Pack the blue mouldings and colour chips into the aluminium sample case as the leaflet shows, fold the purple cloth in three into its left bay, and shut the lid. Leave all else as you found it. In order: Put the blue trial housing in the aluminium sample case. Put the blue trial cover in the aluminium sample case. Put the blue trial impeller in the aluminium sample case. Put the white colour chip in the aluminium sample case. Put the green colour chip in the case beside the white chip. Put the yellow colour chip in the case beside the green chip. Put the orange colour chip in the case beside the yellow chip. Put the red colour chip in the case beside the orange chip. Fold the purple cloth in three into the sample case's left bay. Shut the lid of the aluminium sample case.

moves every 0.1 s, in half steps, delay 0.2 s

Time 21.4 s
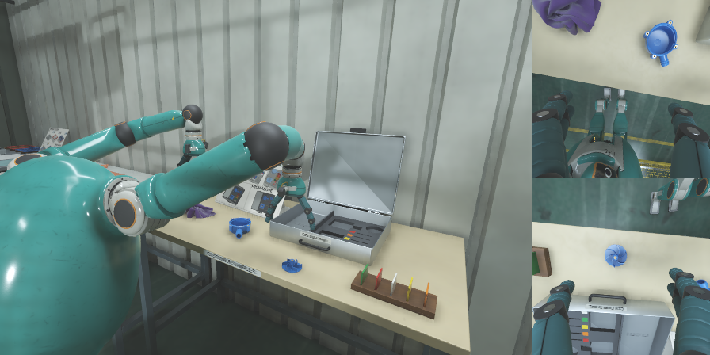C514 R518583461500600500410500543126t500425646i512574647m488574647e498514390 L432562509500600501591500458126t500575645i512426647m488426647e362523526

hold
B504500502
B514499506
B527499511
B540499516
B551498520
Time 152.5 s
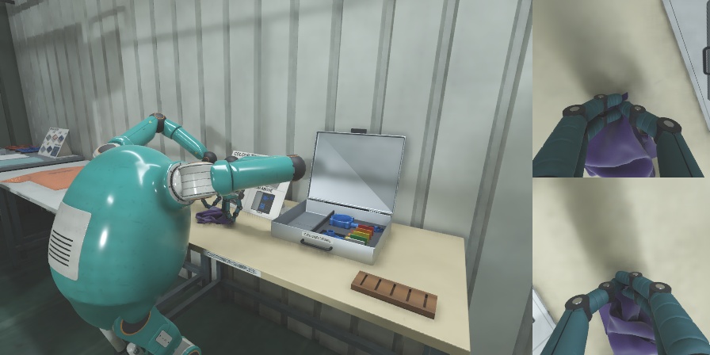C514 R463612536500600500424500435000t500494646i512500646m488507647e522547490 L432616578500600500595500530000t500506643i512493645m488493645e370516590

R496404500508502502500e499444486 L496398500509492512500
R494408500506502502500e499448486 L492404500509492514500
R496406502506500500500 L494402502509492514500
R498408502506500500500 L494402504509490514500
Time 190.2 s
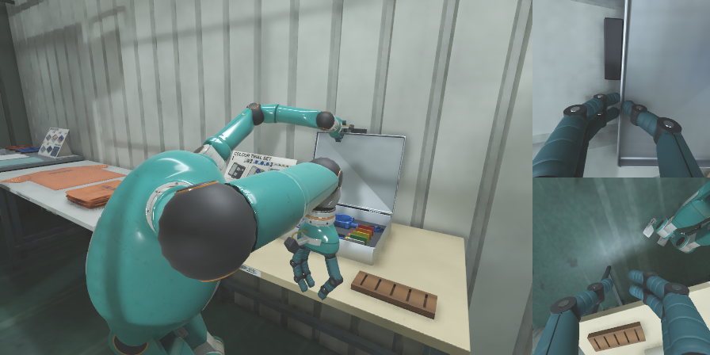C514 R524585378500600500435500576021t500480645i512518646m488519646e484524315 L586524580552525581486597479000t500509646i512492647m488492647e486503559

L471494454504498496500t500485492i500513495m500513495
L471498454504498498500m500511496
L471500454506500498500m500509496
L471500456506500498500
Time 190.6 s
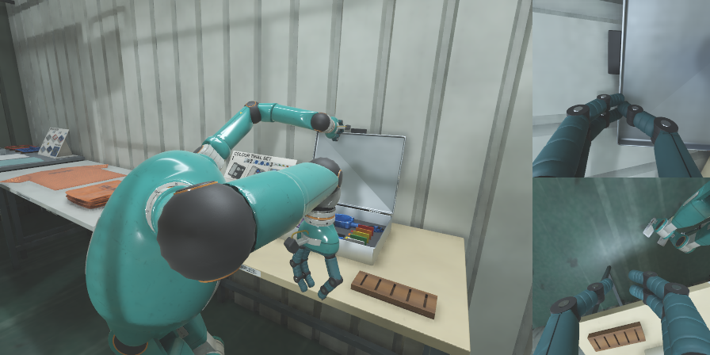C514 R524585378500600500435500576021t500480645i512518646m488519646e484524315 L579522570553521582489598482000t500503643i512497645m488497645e484501559

L476500461504500498500i500510495m500509496e501486488
L487502477502500498500
L496500492
hold
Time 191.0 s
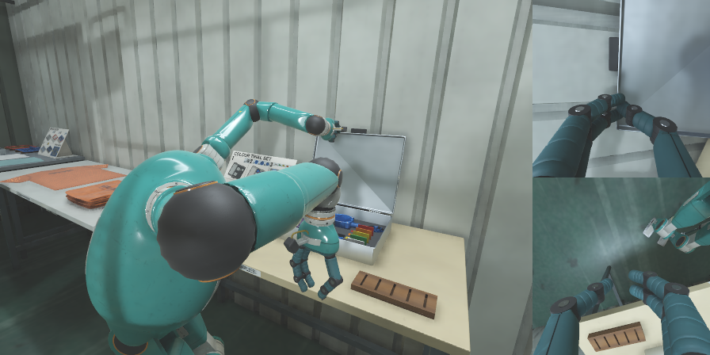C514 R524584378500600500435500576021t500480645i512518646m488519646e484524315 L574522561554516583491599486000t500503643i512497645m488497645e484499557

hold
L518502529498500502500i500509496m500508496
L537504558494500504500t500495497i500504498m500503498
L544506570492500504500t500506500i500494500m500493500
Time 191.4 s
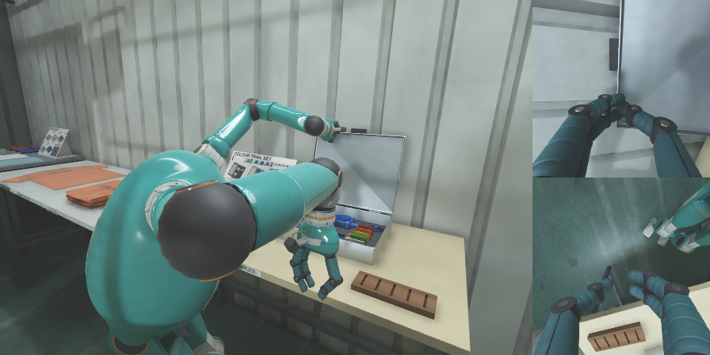C514 R524585378500600500435500576021t500480645i512518646m488519646e484524315 L574522561554516583491599486000t500503643i512497645m488497645e484500557

L542504568494500502500t500514502i500487501m500487501
L537504558496500502500t500514502i500487501m500487501
L531506548496500502500
L524506539m500496501
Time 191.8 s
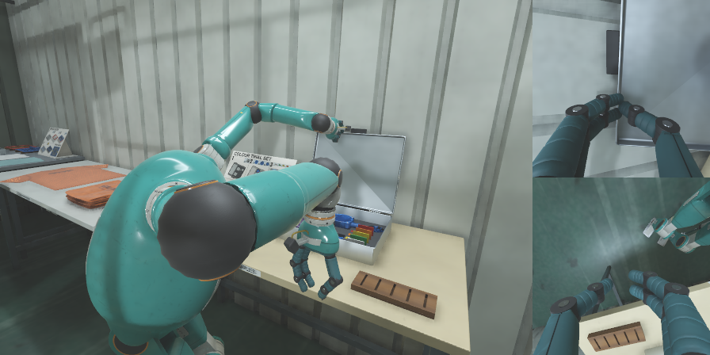C514 R524585378500600500435500576021t500480645i512518646m488519646e484524315 L583524576552522582489598481004t500511644i512490646m488489646e486503559

L520508531
L511504517
L504502508
hold
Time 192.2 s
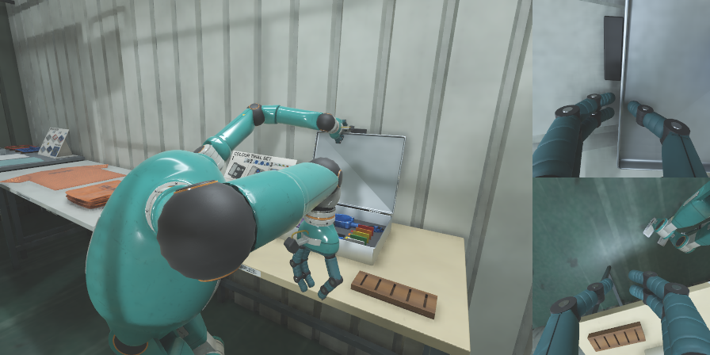C514 R524585378500600500435500576021t500480645i512518646m488519646e484524315 L588525583552524582488597480017t500517645i512483646m488483647e487505559

Lt500501501
Lt500497501i500504500m500505500
Li500505500
Lt500496500m500506500
Lt500495500i500505500m500506500
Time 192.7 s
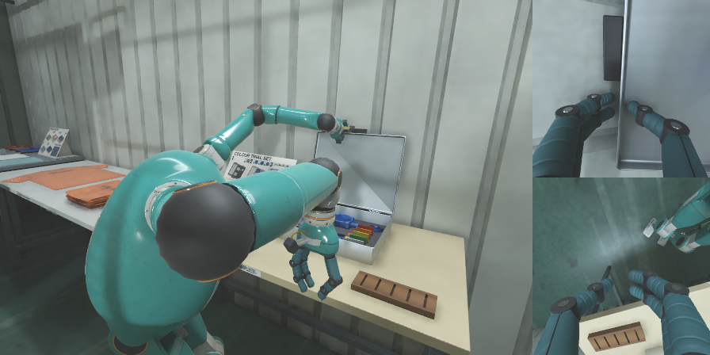C514 R524585378500600500435500576021t500480645i512518646m488519646e484524315 L588525583552524582487597480013t500516646i512486647m488486647e487505559

Lt500495500i500505500m500506500
Lt500495500i500505500m500506500
Lt500495500i500505500m500501499
Lt500495500i500500499
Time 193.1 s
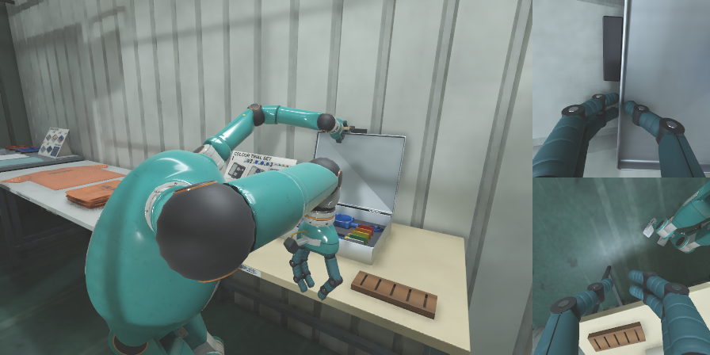C514 R524585378500600500435500576021t500480645i512518646m488519646e484524315 L588525583552524582487597480004t500511646i512490647m488491648e487505559

Lt500499500i500501500m500503499
Lt500495497i500506497m500509497
Lt500490494i500512495m500513495
L500502506t500485492i500514493m500515493
L496502498502500500500i500513494m500514494
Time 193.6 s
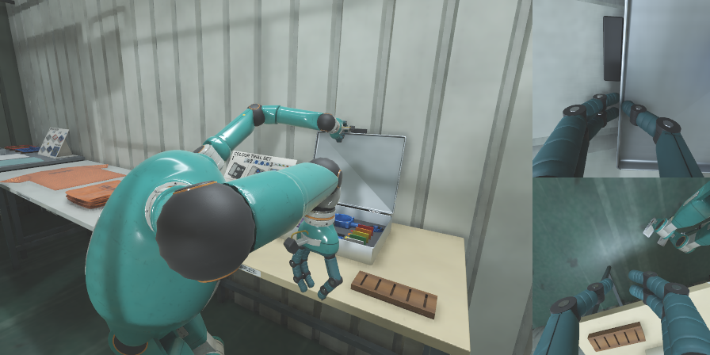C514 R524585378500600500435500576021t500480645i512518646m488519646e484524315 L588525583552523582488597480000t500509645i512492647m488492647e487505559

L491500490504500498500i500512495
L487498483506500496500
L483496479506500496500
L483496475506500496500
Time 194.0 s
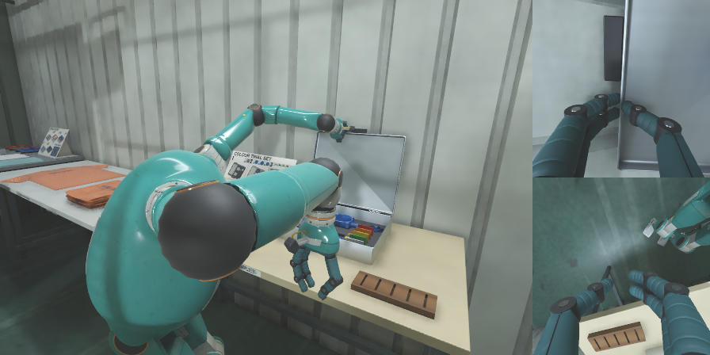C514 R524585378500600500435500576021t500480645i512518646m488519646e484524315 L588524582553521582489598482000t500508644i512492646m488493647e487505559

L483498475506498496500
L483498475506498496500
L483498475506500498500
L487500485504500498500
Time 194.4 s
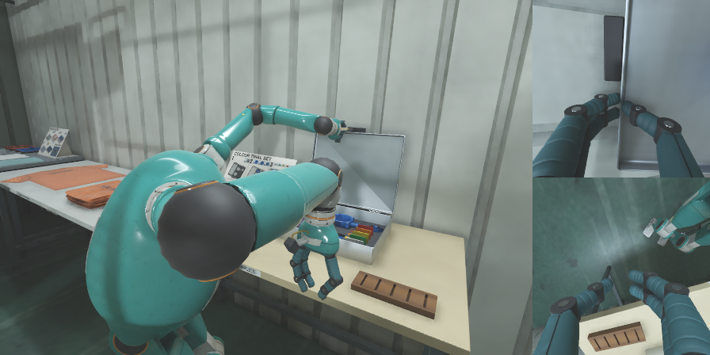C514 R524585378500600500435500576021t500480645i512518646m488519646e484524315 L584523577553515583492599487000t500508644i512492646m488492647e486504559

hold
hold
L487500483502500500500e498490494
L478500467506500498500
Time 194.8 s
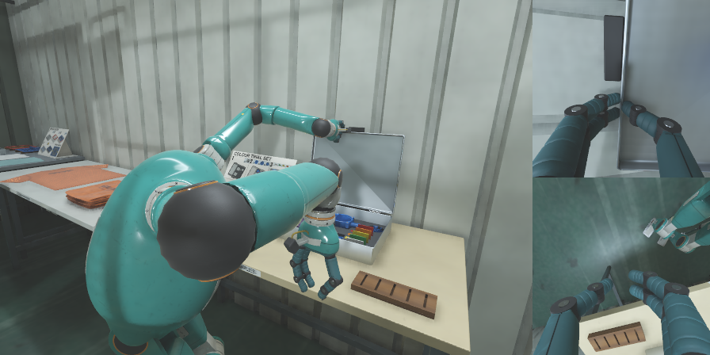C514 R524585378500600500435500576021t500480645i512518646m488519646e484524315 L583523574554512584494599489000t500508644i512492646m488493647e486504559

L474500461506500496500
L474502461506500496500
L476504461506500498500
L478504465504500498500
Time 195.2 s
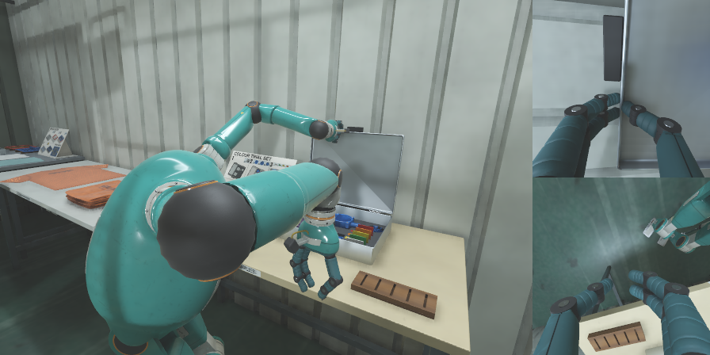C514 R524585378500600500435500576021t500480645i512518646m488519646e484524315 L578522568554508584496600493000t500508644i512492646m488493647e485502558

L485504479
L494504492500498500500
hold
hold
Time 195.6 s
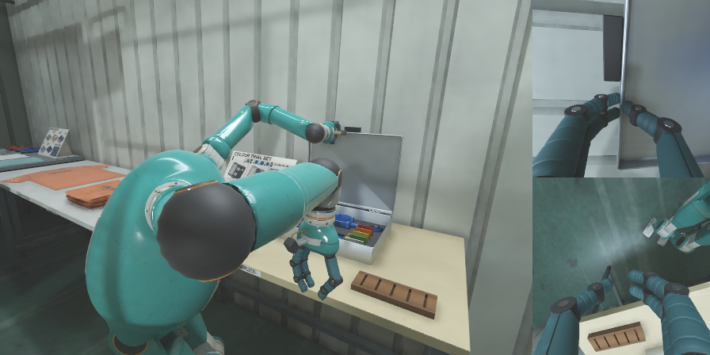C514 R524585378500600500435500576021t500480645i512518646m488519646e484524315 L575522562554504584498600496000t500508645i512492646m488493647e486501557

Lt500490496i500510496m500510496
Lt500496499i500503499m500504499
Lt500501500i500499500m500499500
Lt500502500i500498500m500498500
L500502500t500503499i500497499m500497499
Lt500504499i500496499m500496499
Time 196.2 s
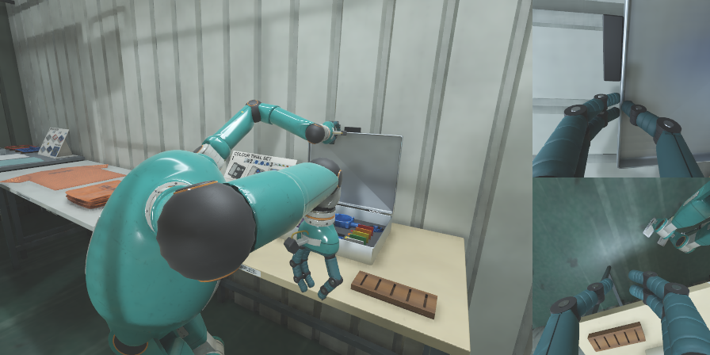C514 R524585378500600500435500576021t500480645i512518646m488519646e484524315 L575522562554504584498600496002t500510645i512491647m488491647e486501557

Lt500512500i500487499m500487499
Lt500517501i500482500m500482500
Li500486501m500485500
Lm500492500
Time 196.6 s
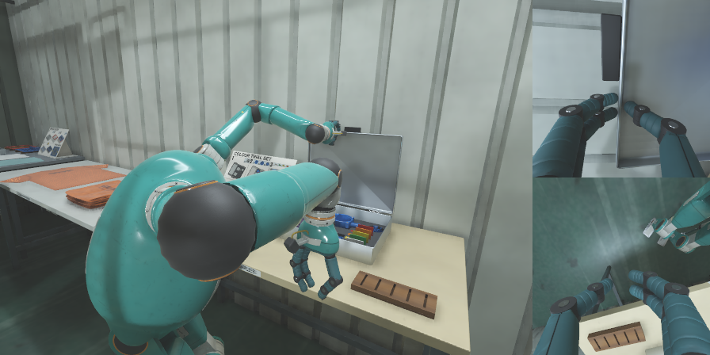C514 R524585378500600500435500576021t500480645i512518646m488519646e484524315 L575523562553504584498600496017t500517645i512483646m488483646e486501557

hold
hold
L500500500498500502500
L502500502488500509500
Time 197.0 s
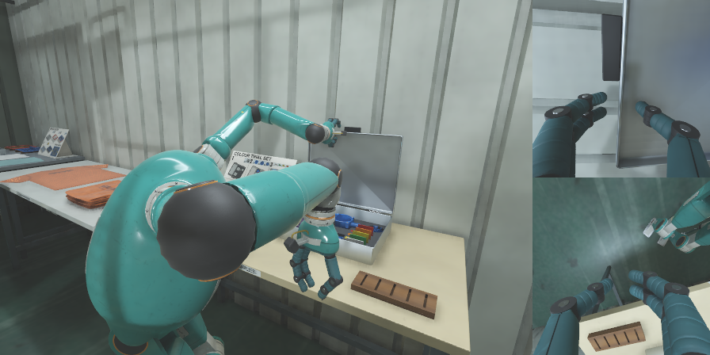C514 R524585378500600500435500576021t500480645i512518646m488519646e484524315 L575523562553504584498600496039t500529646i512472647m488472647e486501557

L504498504475500515500
L504496504469502518500
L502498504469502520500
L502498504469500520500
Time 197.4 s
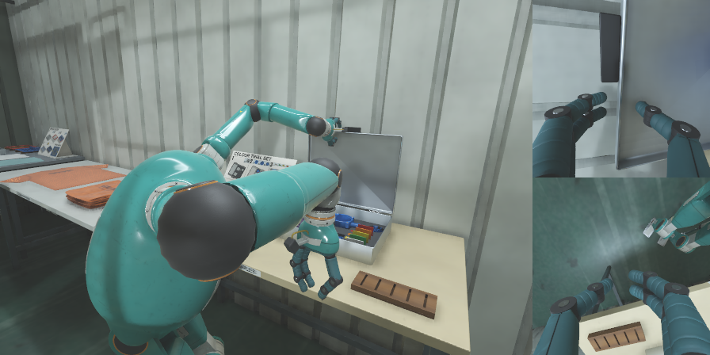C514 R524585378500600500435500576021t500480645i512518646m488519646e484524315 L575523562552522582488597481040t500529646i512472647m488472647e484500558

L504496504469500520500
L504496504469500520500
L504498504471500518500
L502500502481502511500
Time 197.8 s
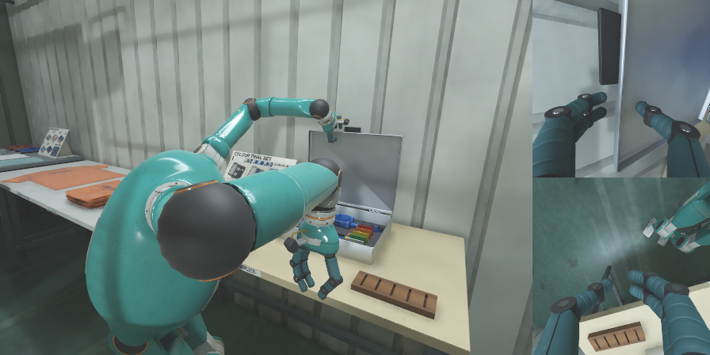C514 R524585378500600500435500576021t500480645i512518646m488519646e484524315 L576523563547548574474588459040t500529646i512472647m488472647e484499557

hold
L500500500
hold
L504500498t500497500i500503500m500503500
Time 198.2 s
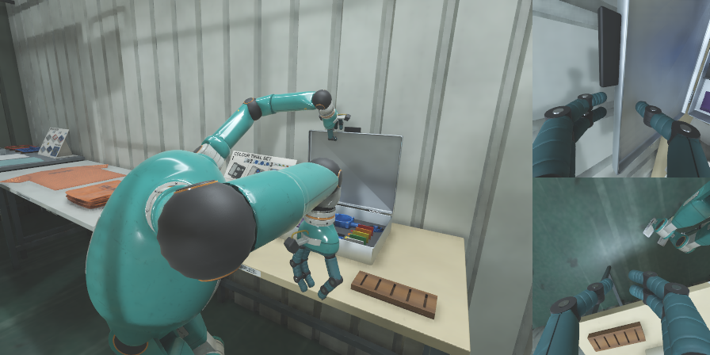C514 R524585378500600500435500576021t500480645i512518646m488519646e484524315 L576523563545557569469582452040t500529646i512472647m488472647e484499557

L523498489496500502500t500495499i500504499m500504499
L545496477492500504500t500498500i500502500m500503500
L556496465492500506500t500494499i500505499m500504499
L549498455494500504500t500501500i500500501m500500501e547492443
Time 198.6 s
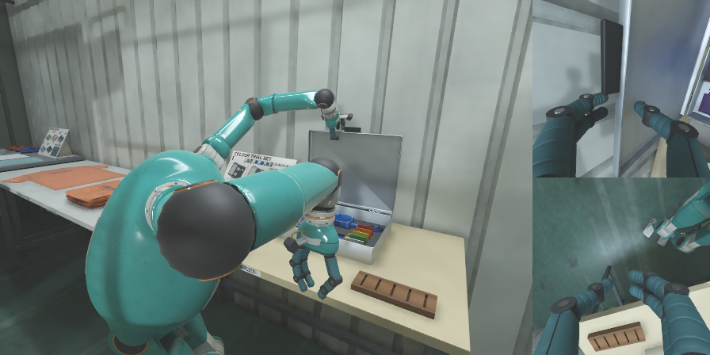C514 R524584378500600500435500576021t500480645i512518646m488519646e484524315 L581522561543560567468580450033t500525645i512475646m488475646e489498553

L521500447494500502500i500499500
L493498440494500502500i500498500
L472502432494498504500
L464508424494494504500
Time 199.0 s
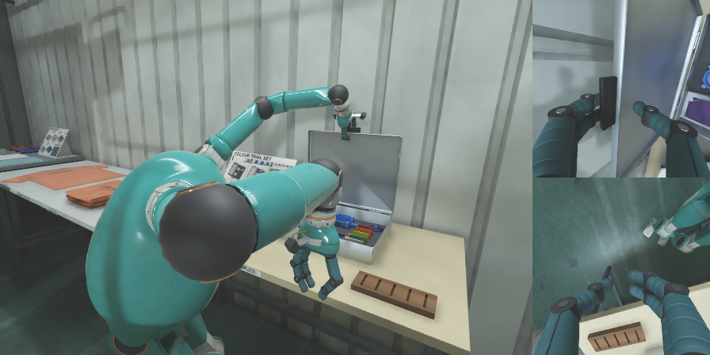C514 R524585378500600500435500576021t500480645i512518646m488519646e484524315 L586522550541564565466577446034t500526645i512475647m488474647e495497543

L457514416494490502500i500501500m500501499
L451518413494488502500
L449524415496486504500
L449528417496486504500
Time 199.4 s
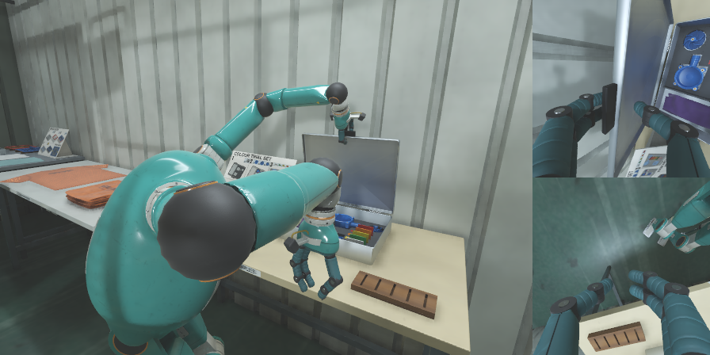C514 R524585378500600500435500576021t500480645i512518646m488519646e484524315 L577525532536568564468574440035t500526645i512475647m488474647e496494539

L449536419494486504500e510490465
L450546425494484504500e512494465
L452556431494484502500e516498465
L458564436494486502500e512494463
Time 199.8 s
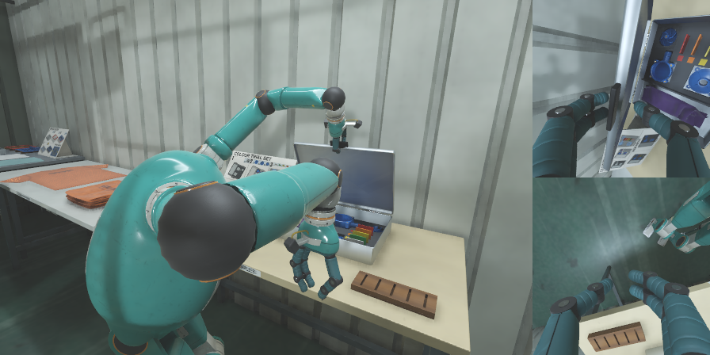C514 R524585378500600500435500576021t500480645i512518646m488519646e484524315 L565533514527570566473571435034t500526645i512475647m488475646e499492531

L461570442494486502500e512496463
L463576446492486502500e520510469
L465584452494486502500t500499500e528522472
L469586458494486502500e530524470
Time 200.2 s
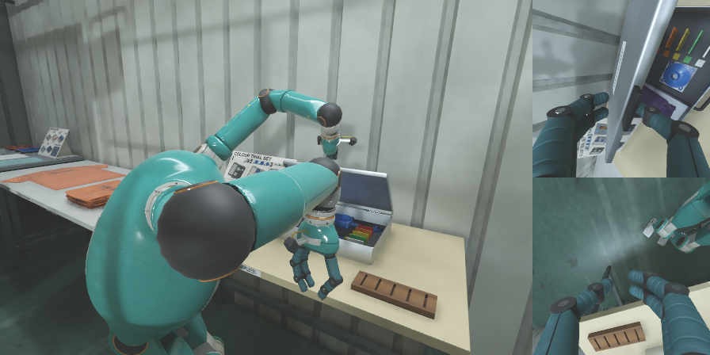C514 R524585378500600500435500576021t500480645i512518646m488519646e484525315 L556549501519574565480568429035t500527645i512475647m488475646e502492523

L474588461496486502500t500498500
L478588465498488500500
L482584471500492500500
L487574479t500498500
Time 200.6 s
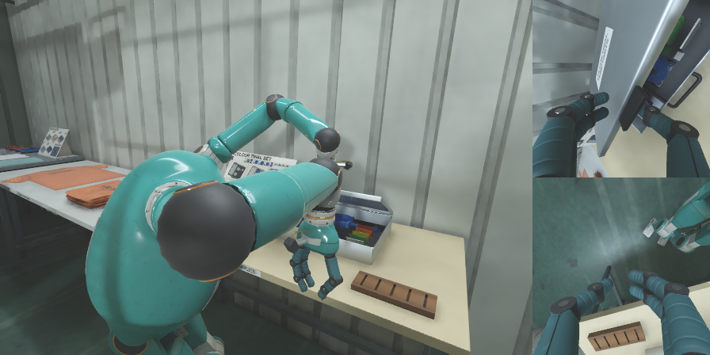C514 R524585378500600500435500576021t500480645i512518646m488519646e484524315 L549568492512575565486566426035t500527645i512475647m488475646e509498516

L489568485
L493566486
L495562490t500498500
L496556492e515526487
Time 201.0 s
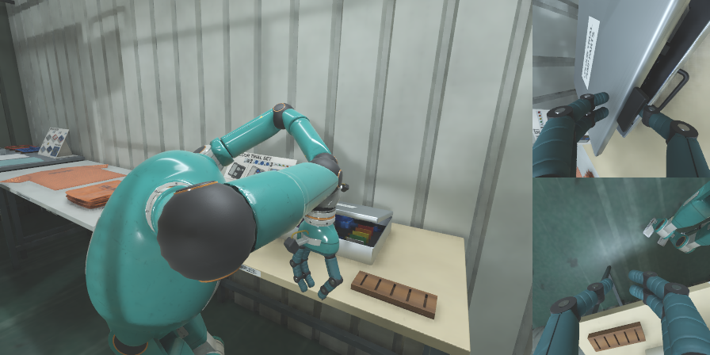C514 R524585378500600500435500576021t500480645i512518646m488519646e484524315 L547584488511575565487566426034t500527646i512475647m488475646e515506512

L498546496e511518487
L498540498
L500532500
L500532498
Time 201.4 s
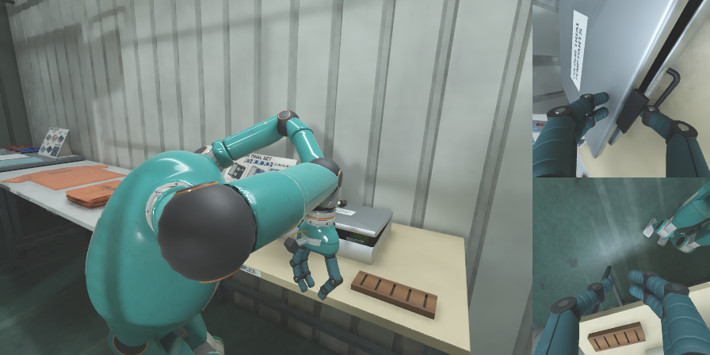C514 R524584378500600500435500576021t500480645i512518646m488519646e484524315 L546594487512575565487566426035t500527646i512475647m488475646e518511508

L500530498t500497499
L500528500
L500516500
hold
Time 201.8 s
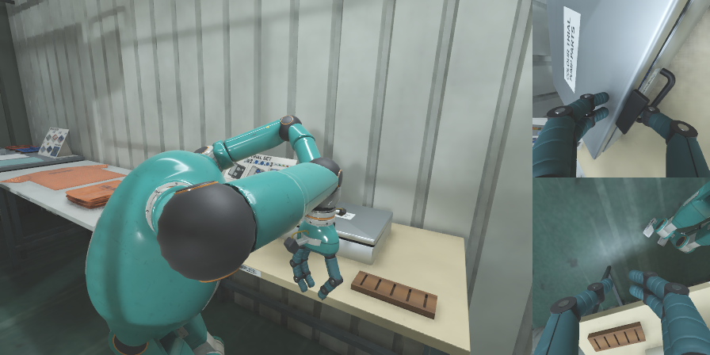C514 R524585378500600500435500576021t500480645i512518646m488519646e484524315 L546602487511575565487566426035t500527646i512475647m488475646e520515507

hold
L491500484t500506500i500492500m500492500
L482500467t500508499
L477498457t500508500
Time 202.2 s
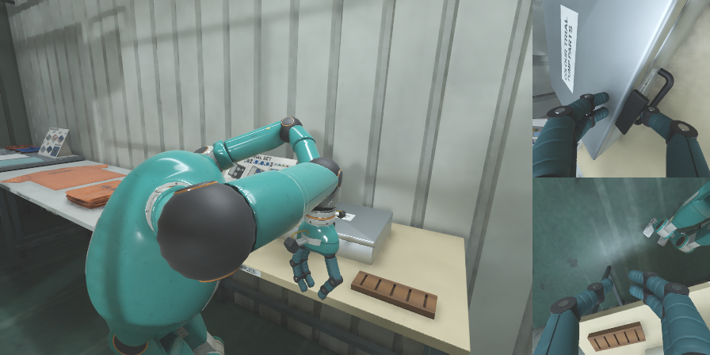C514 R524585378500600500435500576021t500480645i512518646m488519646e484524315 L545602485512575565487566426035t500526645i512474647m488474646e520516506

L480494459
L482478467
L486456473
L491432480
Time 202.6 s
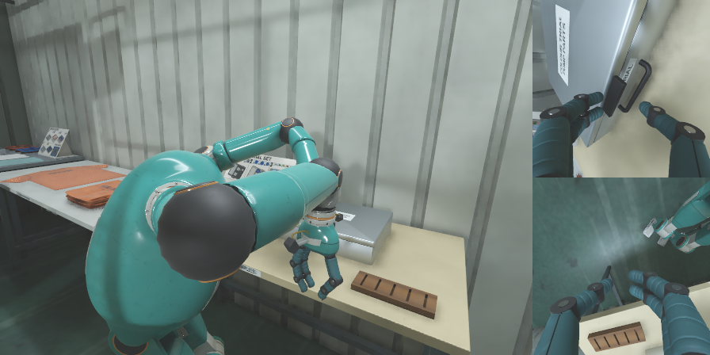C514 R524585378500600500435500576021t500480645i512518646m488519646e484524315 L541600477512575565487566426050t500534645i512467647m488467646e520515500

L495414486e474448502
L495408488e470444502
L495414488e463440492
L498448492e471456490
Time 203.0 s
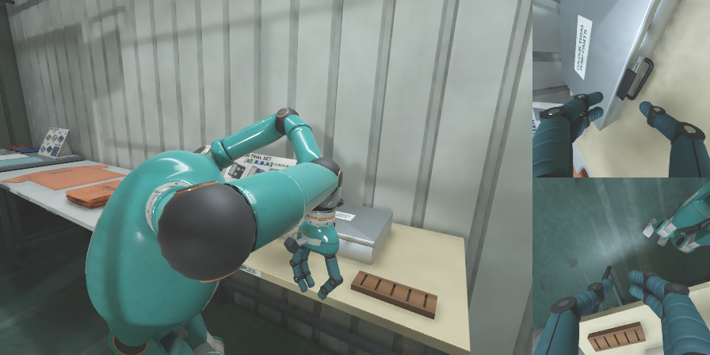C514 R524585378500600500435500576021t500480645i512518646m488519646e484524315 L539582473512575565487566426050t500534645i512467647m488467646e514505500

hold
hold
L502502502
hold
